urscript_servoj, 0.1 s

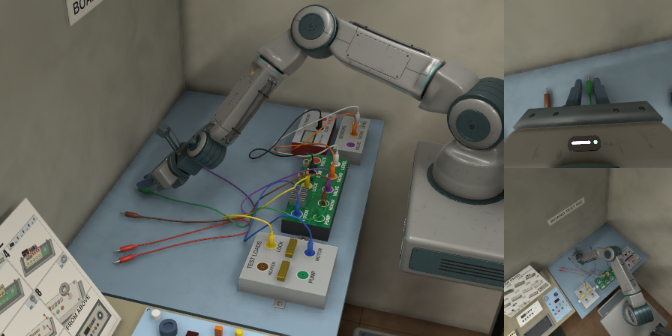R joints 22 75 38 85 -144 38 -60, 789 -1 38, 76 -12 -64, -16 -99 -1, 22. Torso joints 608. Base. Camera 215 1172 1008, 21 -78 -58, -96 -26 1
servoj([0.3922, 1.3118, 0.6678, 1.4909, -2.5141, 0.6592, -1.0500])
rq_move(203)
set_torso([0.608])
set_base([0.000, 0.000, 0.0000])

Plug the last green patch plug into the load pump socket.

servoj([0.3925, 1.3219, 0.6666, 1.4846, -2.5252, 0.6562, -1.0472])
set_base([0.000, 0.000, -0.0001])
